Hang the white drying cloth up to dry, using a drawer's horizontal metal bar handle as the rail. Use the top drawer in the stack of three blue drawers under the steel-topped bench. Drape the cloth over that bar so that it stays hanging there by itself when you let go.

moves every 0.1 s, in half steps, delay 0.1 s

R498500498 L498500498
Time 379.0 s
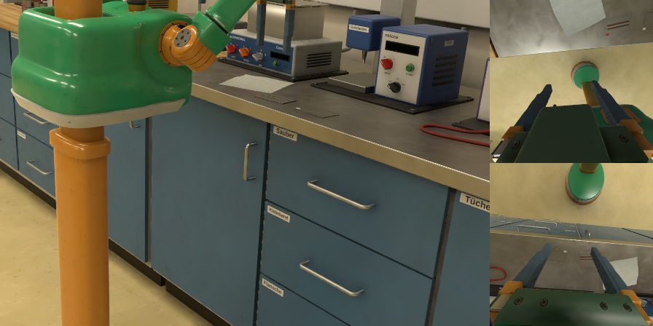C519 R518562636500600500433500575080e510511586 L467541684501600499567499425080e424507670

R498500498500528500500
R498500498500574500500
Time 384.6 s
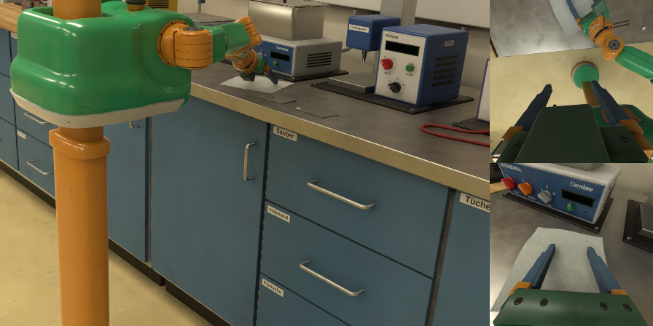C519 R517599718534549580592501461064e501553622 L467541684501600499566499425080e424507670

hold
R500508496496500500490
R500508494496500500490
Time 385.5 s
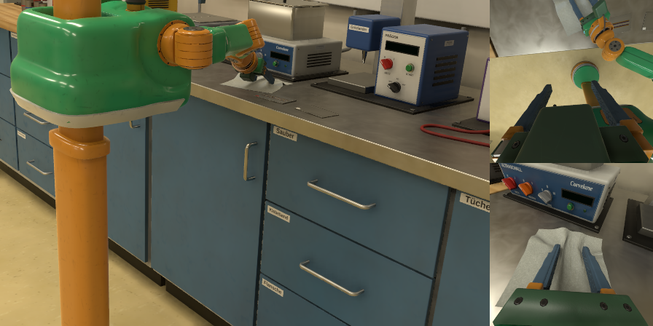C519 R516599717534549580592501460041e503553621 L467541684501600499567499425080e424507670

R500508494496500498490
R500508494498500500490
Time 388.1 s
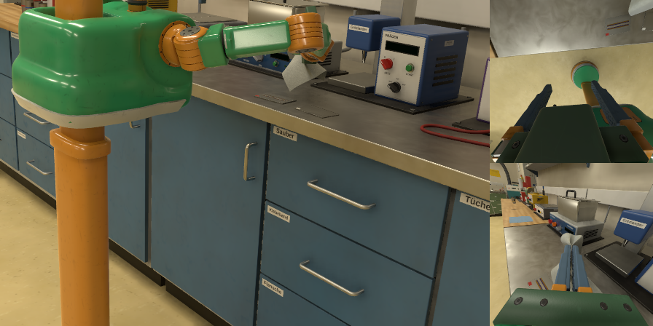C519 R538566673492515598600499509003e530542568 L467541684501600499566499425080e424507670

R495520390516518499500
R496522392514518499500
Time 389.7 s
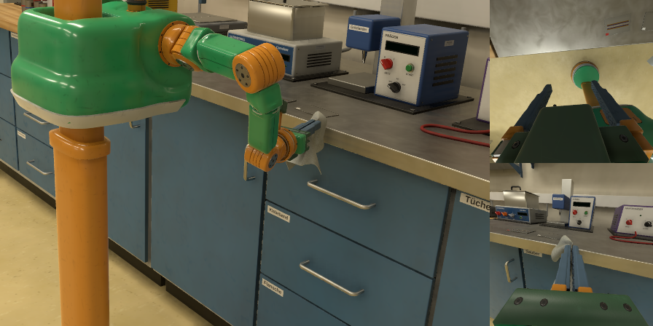C519 R545598598555496584584502445003e507552527 L467541683501600499566499425080e425507670

R520588465483534511500
R518576469485530509500
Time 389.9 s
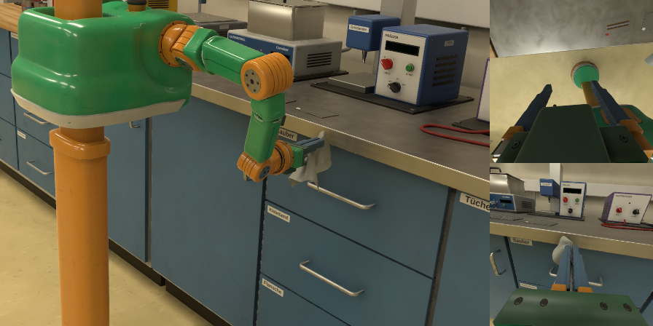C519 R547607594565503576576501435003e511556531 L467541683501600499567499425080e425507670

R515558475486522507500
R507532488492512504500
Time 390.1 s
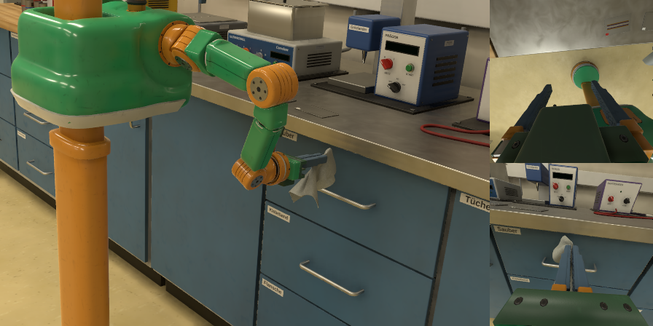C519 R549615591572509569570500428003e514560534 L467541683501600499567499425080e425507670

R500510496
R498500498500502502500
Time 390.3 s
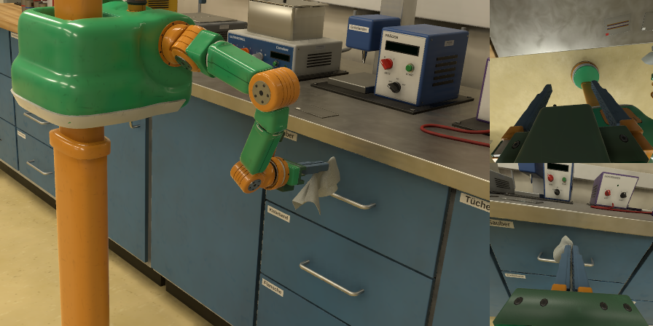C519 R550618590574511567567499426003e515563535 L467541683501600499567499425080e425507670

hold
hold
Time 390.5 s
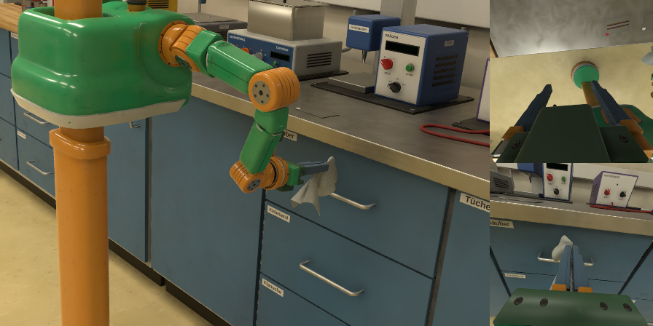C519 R550618590574512566567500426003e515563535 L467541683501600499567499425080e425507670

hold
hold
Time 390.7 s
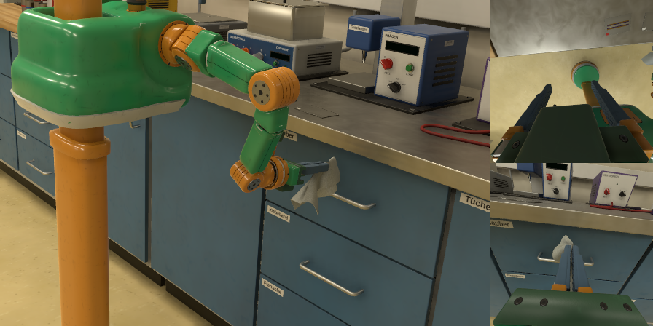C519 R550618590574512566567500426003e515562535 L467541683501600499566499425080e425507670

R496498502
R496498504
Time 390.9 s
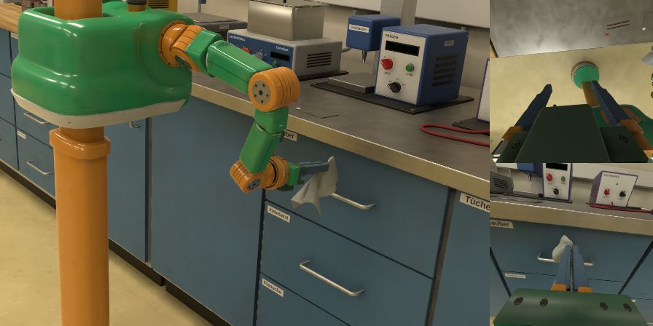C519 R550618590574512566567500426003e515562535 L467541683501600499566499425080e425507670

R496498504
hold
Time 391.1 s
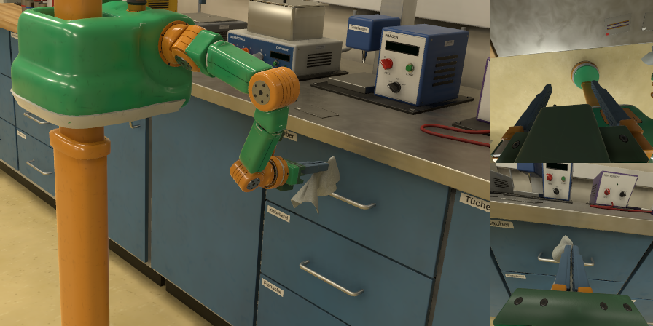C519 R550618590574512566567500426003e515562535 L467541683501600499566499425080e425507670

hold
hold
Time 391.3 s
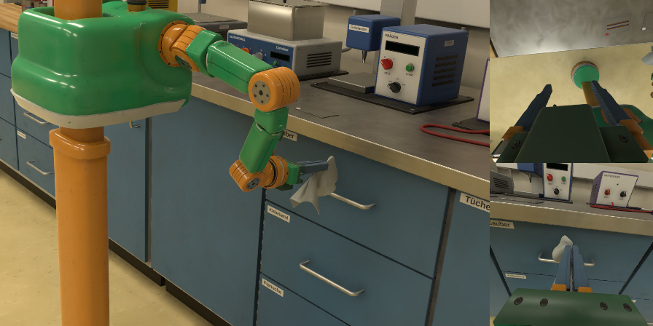C519 R550617590574512566567500426003e515562535 L467541683501600499567499425080e425507670

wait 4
R505498514
R514496529502500498500
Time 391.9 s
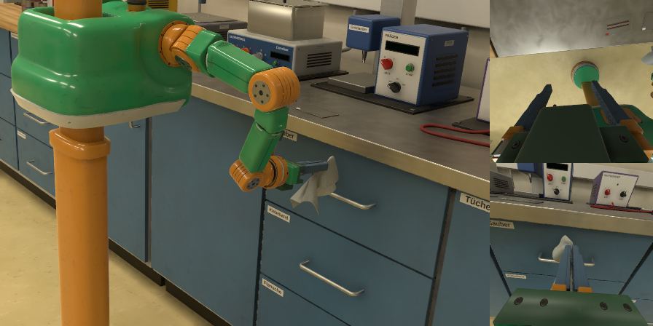C519 R550618590574512566567500426003e515562535 L467541683501600499567499425080e425507670

R524496539
R532496540
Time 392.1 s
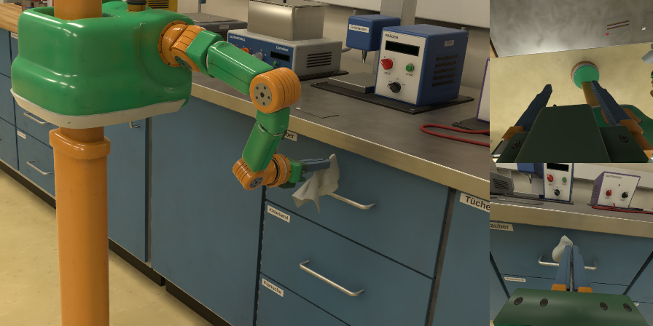C519 R552617594574511567567500426003e516563536 L467541683501600499566499425080e425507670

R538498540500502500500
R538500536
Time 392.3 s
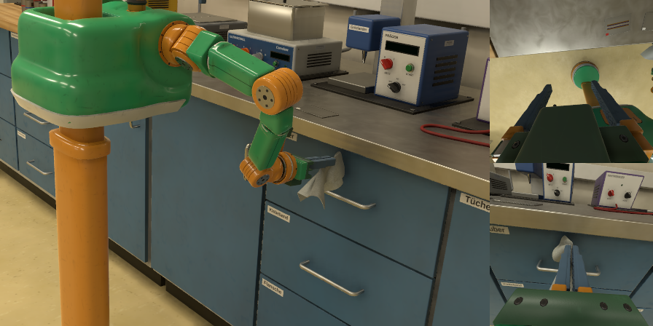C519 R556617599574510567567500426003e517564538 L467541683501600499566499425080e425507670

R530508526496502502500
R519520517492502506500
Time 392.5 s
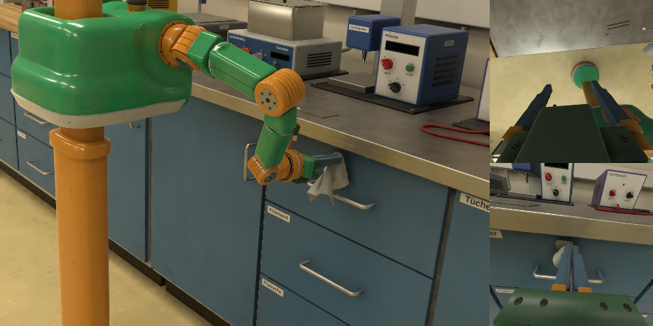C519 R560618603574512566566500425003e519565540 L467541683501600499567499425080e424507670

R508538508489500515500
R502554502483500519500
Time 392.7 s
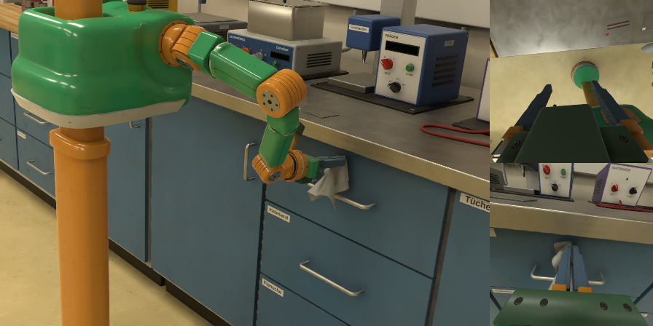C519 R562620604574515565566500425003e519566541 L467541683501600499567499425080e424507670

R500562500481500521500
R498558498483502521500
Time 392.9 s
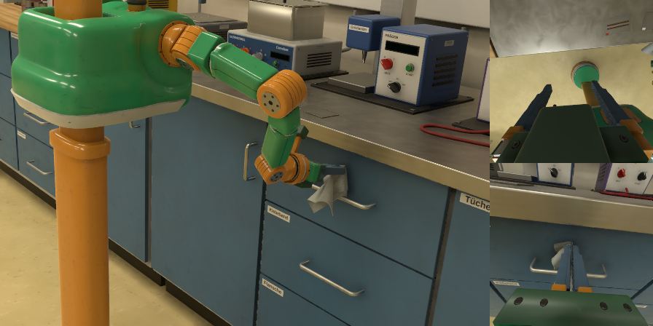C519 R562628604572527564566500425003e520566542 L467541683501600499567499425080e424507670

R498544498487502517500
R498526500491500511500
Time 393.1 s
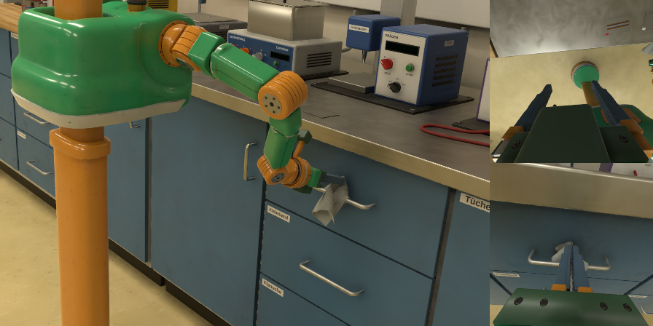C519 R562632604571533562566500425003e520567542 L467541683501600499567499425080e424507670

R498512500
R498504498
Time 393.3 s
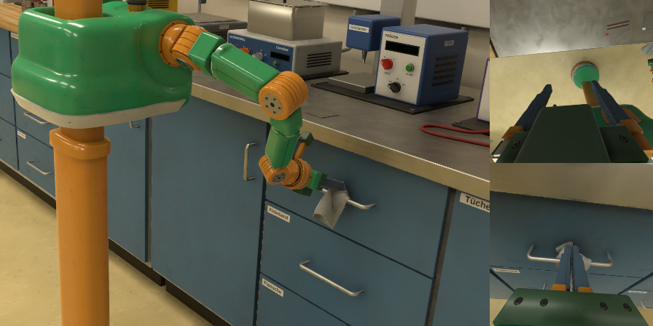C519 R562635604570537562566500425003e520567543 L467541683501600499567499425080e424507670

hold
hold
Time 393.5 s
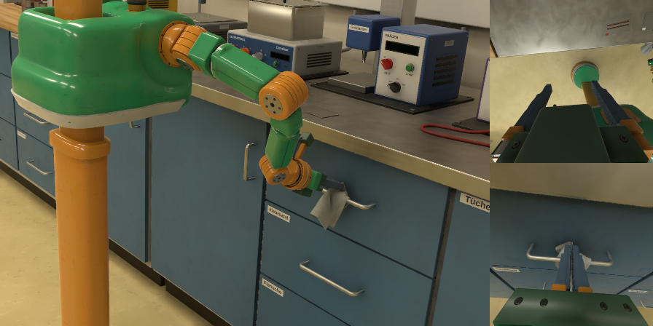C519 R562635604570537561566500425003e520567543 L467541683501600499567499425080e424507670

hold
hold
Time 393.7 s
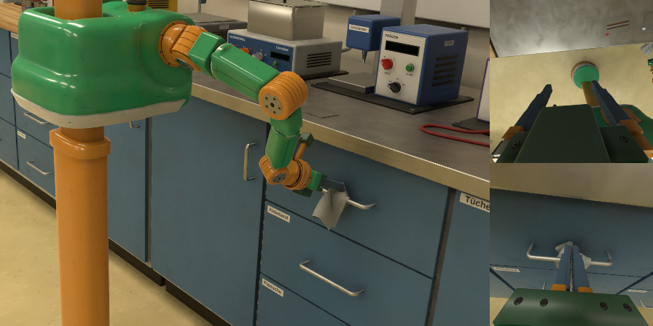C519 R562635604570537561566500425003e520567543 L467541683501600499567499425080e424507670

hold
hold
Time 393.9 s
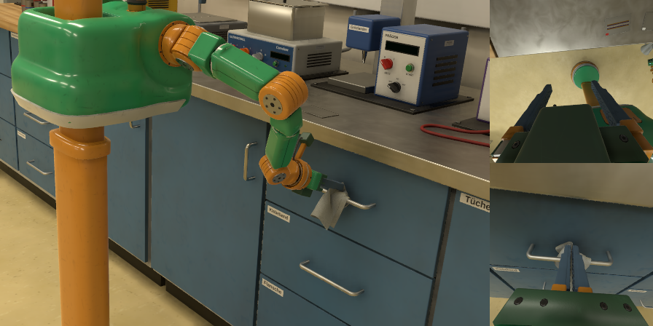C519 R562635604570537561566500425003e520567543 L467541683501600499567499425080e424507670

R498502500
R498504498
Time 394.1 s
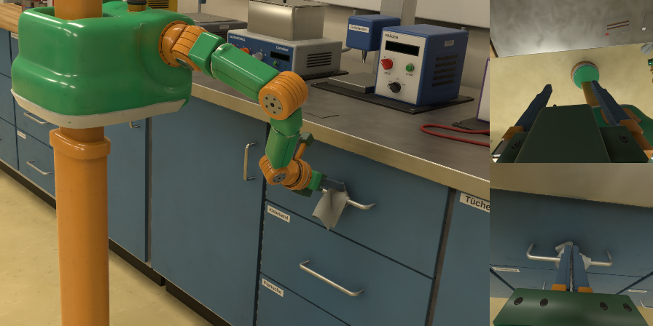C519 R562635604570537561566500425003e520567543 L467541683501600499567499425080e424507670

R498504498
R500504498
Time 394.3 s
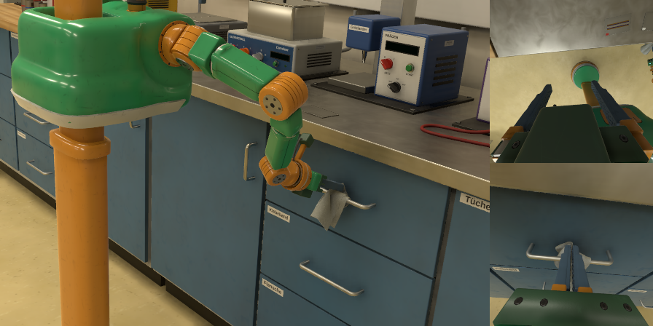C519 R562635604570537561566500425003e520567543 L467541683501600499566499425080e424507670

R500504498
R500506500
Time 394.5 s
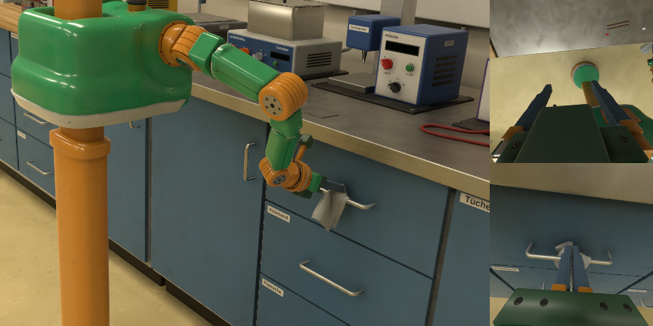C519 R562636604570537561566500425003e520568544 L467541683501600499567499425080e424507670

R498506500
R498506498
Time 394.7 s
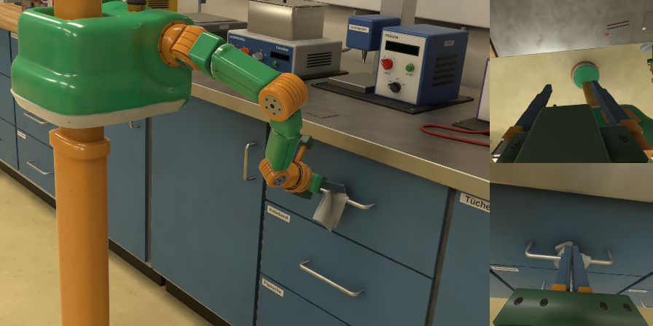C519 R562636604570537562566500425003e520568544 L467541683501600499567499425080e425507670

hold
hold
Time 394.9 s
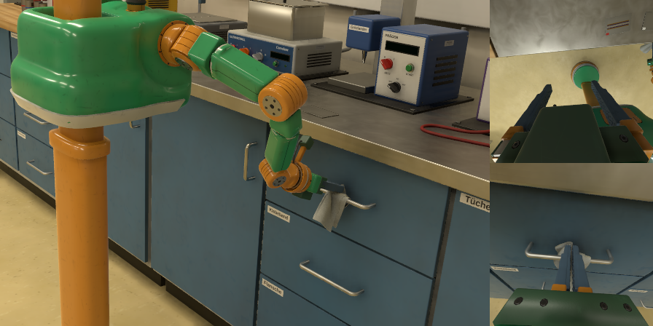C519 R562636604570537562566500425003e520568544 L467541684501600499566499425080e425507670

hold
R498506500498500502521
hold
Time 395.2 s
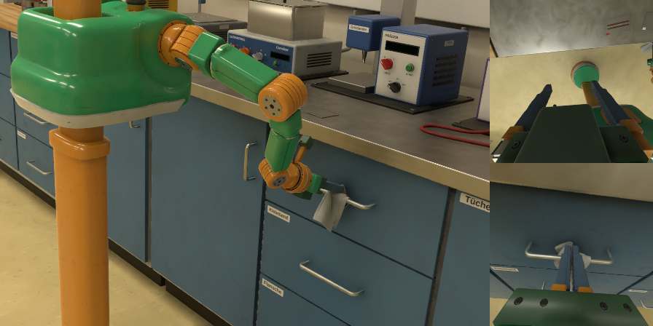C519 R562636604570536562566500425003e520568544 L467541684501600499566499425080e425507670

R498500502500500500533
hold
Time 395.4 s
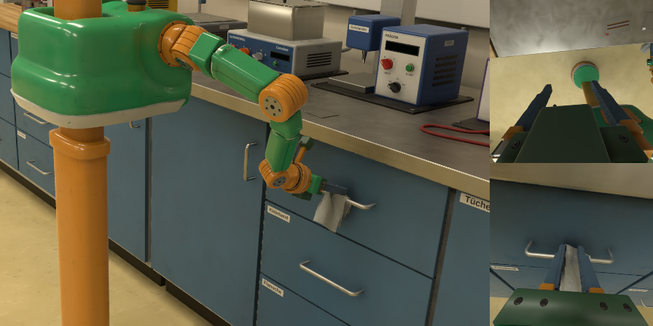C519 R562637604570537561566500425034e520569544 L467541684501600499566499425080e425507670

R494498502500500500527
hold
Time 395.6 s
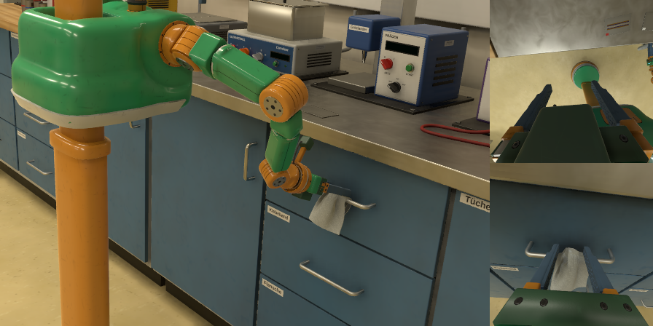C519 R562637604570537561566500425049e520569544 L467541683501600499566499425080e425507670

R496500502
hold
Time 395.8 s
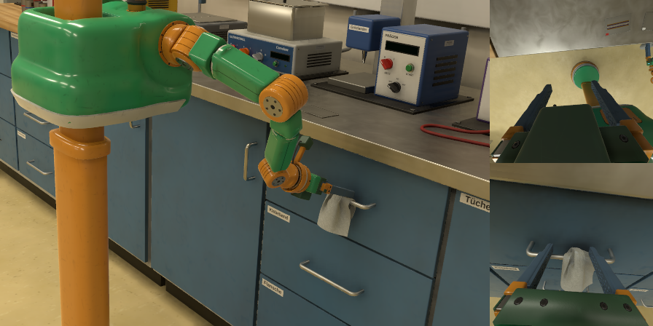C519 R562637604570537561566500425072e520569544 L467541683501600499567499425080e424507670

hold
hold
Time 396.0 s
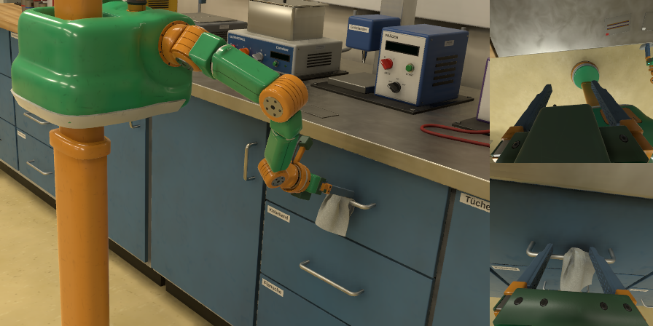C519 R562637604570537561566500425072e520569544 L467541683501600499567499425080e424507670

hold
hold
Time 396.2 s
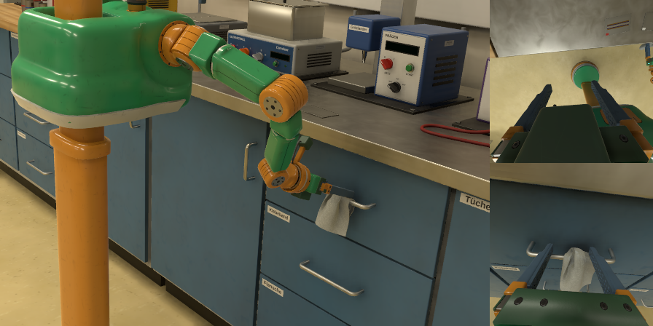C519 R562637604570537561566500425072e520569544 L467541683501600499567499425080e424507670

hold
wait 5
R498494500
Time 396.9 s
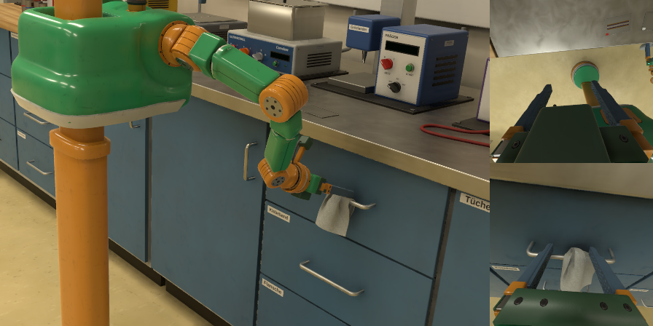C519 R561637604570537561566500425072e520569544 L467541683501600499567499425080e424507670

R498488500
R496476498
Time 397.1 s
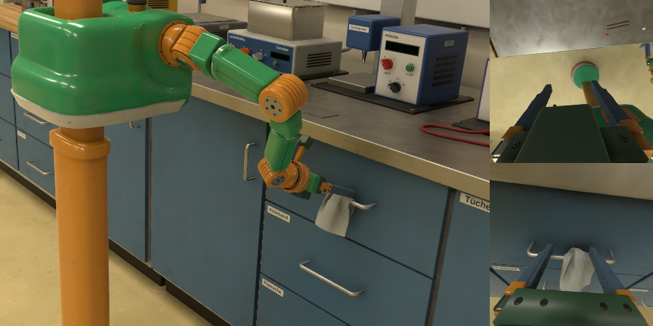C519 R561636605569538561566500425072e520569544 L467541683501600499567499425080e424507670

R492464494
R479458483
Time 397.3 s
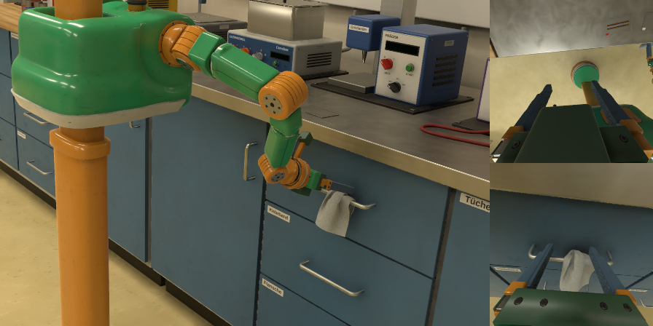C519 R561634604570538561566500425072e520567543 L467541683501600499567499425080e424507670

R464460470
R449464457
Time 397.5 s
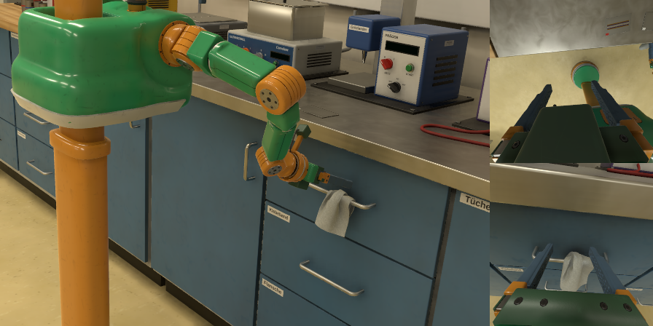C519 R559629602570538561566500425072e518564539 L467541683501600499567499425080e424507670

R443466451500498498500
R447472455
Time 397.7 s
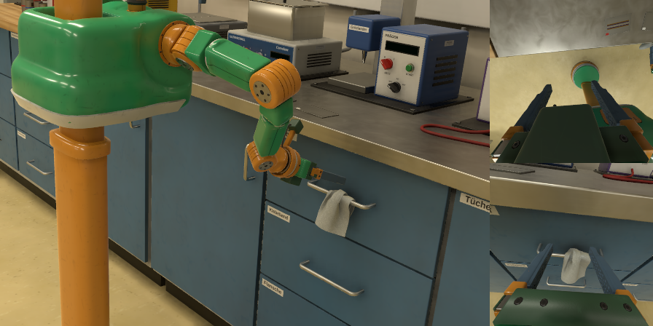C519 R553626597570538561566500425072e515560535 L467541683501600499566499425080e425507670

R458478464
R477488479
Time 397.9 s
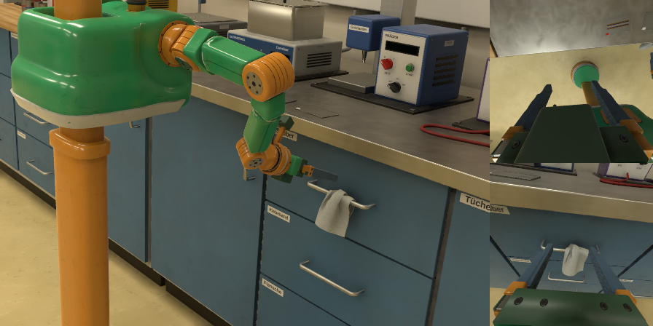C519 R548623592569538561566500425072e512556531 L467541683501600499566499425080e425507670

hold
hold
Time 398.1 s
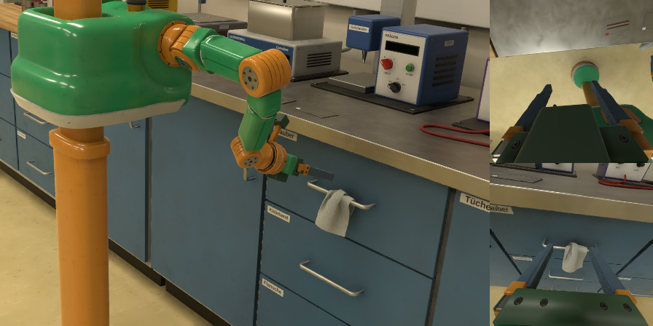C519 R547622591569538561566500425072e510554530 L467541683501600499566499425080e425507670

hold
hold
